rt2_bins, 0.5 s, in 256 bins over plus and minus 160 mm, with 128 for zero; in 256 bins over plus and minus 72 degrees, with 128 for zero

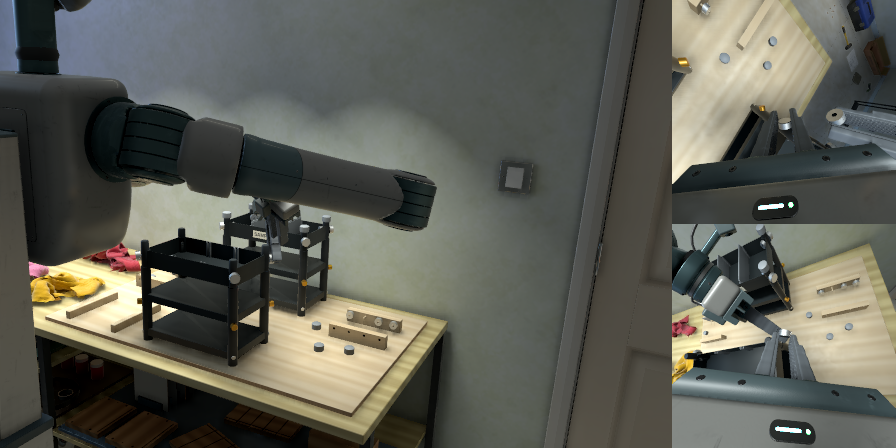R 574 -163 1101, 56 23 -80, -22 -89 -40, 19. L 610 -131 1027, -35 -35 -87, -61 -62 49, 22. Base. Camera -626 -879 1511, 87 41 -26, 44 -90 5

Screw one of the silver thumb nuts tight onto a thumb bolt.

0 114 180 89 134 125 92 255 128 128 128 128 128 128 255 128 128 128
